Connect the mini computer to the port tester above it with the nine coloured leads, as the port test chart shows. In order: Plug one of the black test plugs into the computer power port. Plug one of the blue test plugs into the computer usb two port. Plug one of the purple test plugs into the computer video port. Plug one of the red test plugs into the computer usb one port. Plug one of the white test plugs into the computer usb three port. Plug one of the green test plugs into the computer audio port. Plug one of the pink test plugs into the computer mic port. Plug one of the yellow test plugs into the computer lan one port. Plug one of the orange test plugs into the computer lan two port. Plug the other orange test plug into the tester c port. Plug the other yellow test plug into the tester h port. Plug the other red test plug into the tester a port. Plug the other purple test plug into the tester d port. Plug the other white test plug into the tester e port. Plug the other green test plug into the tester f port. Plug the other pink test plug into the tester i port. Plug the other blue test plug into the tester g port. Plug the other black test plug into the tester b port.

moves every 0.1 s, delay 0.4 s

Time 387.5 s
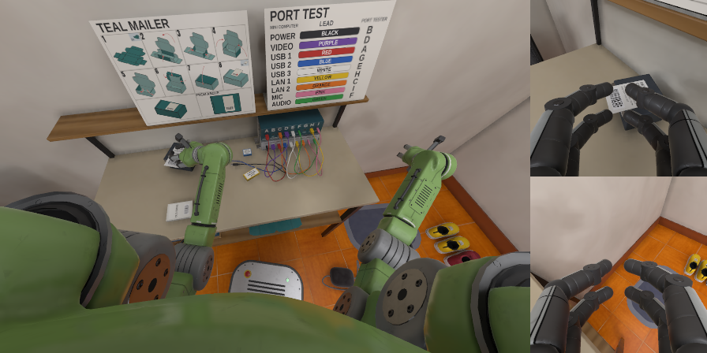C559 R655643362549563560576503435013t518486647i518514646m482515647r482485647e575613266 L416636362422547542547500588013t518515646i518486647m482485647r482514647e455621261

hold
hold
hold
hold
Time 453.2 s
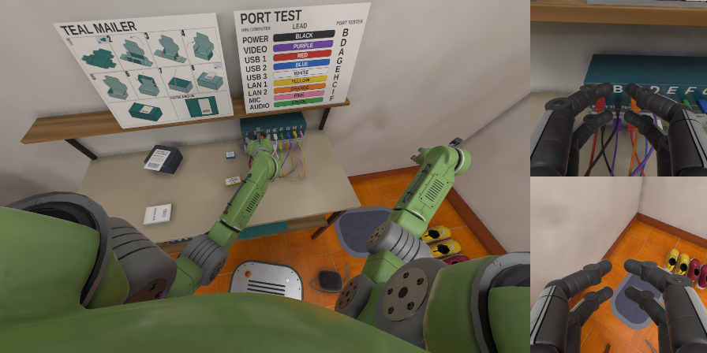C559 R666643357555567550567500426013t518486647i518514646m482515647r482485647e579611269 L493638386484538591598500517013t518515647i518486647m482486646r482515646e462625265

L494480466496496498500
L496486473497497498500
L497491481498498498500
L498495491
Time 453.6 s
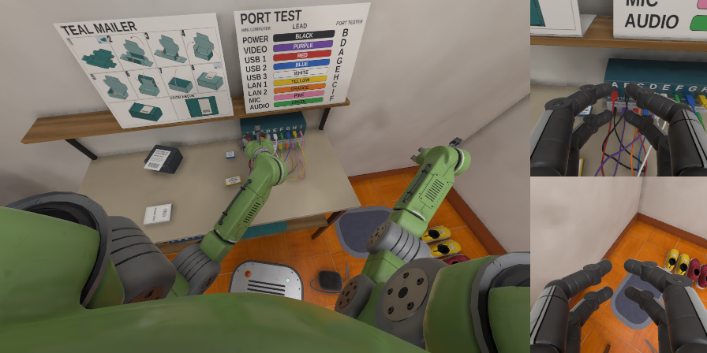C559 R666643358555567550567500426013t518486647i518514646m482515647r482485647e579611269 L491624370478542588597501523013t518515647i518486647m482486646r482515646e459621258

L498498497499499500500
L499500499
hold
hold
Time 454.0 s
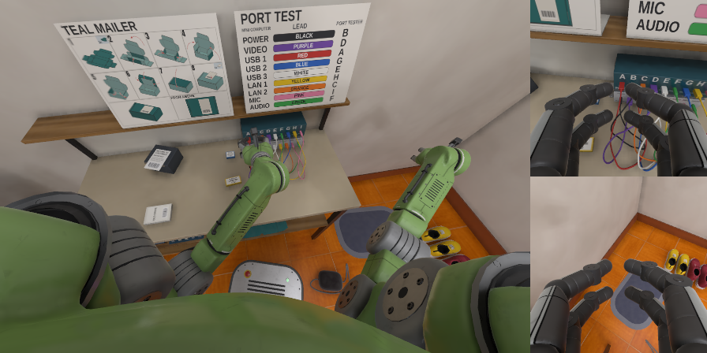C559 R666643358555567550567500426013t518486647i518514646m482515647r482485647e580611270 L490619360477546586597499526013t518515647i518486647m482486646r482515646e455618254

hold
hold
hold
hold
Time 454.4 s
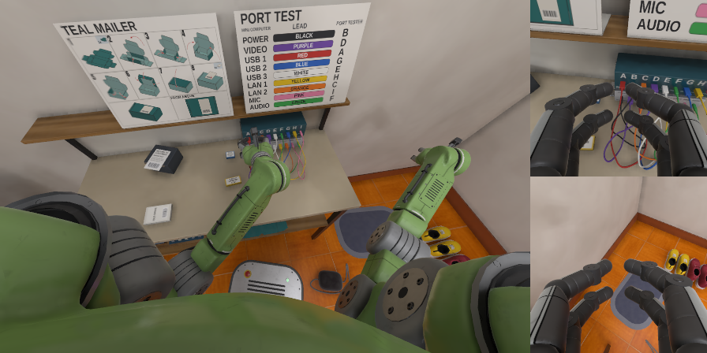C559 R666643358555567550567500426013t518486647i518514646m482515647r482485647e579611269 L490619359476547585596500527013t518515647i518486647m482486646r482515646e455618254

hold
hold
hold
hold
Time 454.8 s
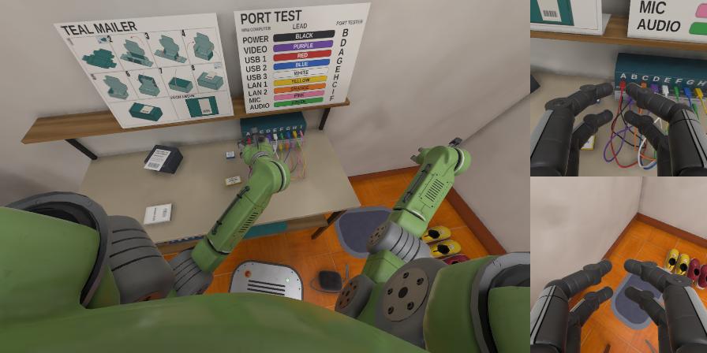C559 R666643358555567550567500426013t518486647i518514646m482515647r482485647e579611270 L490619359476547585596500527013t518515647i518486647m482486646r482515646e455618254

hold
hold
hold
hold
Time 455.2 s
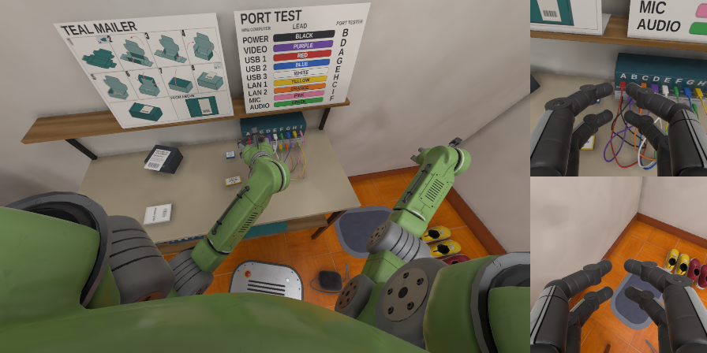C559 R666643358555567550567500426013t518486647i518514646m482515647r482485647e579611269 L490619359476547585596500527013t518515647i518486647m482486646r482515646e455618254

done
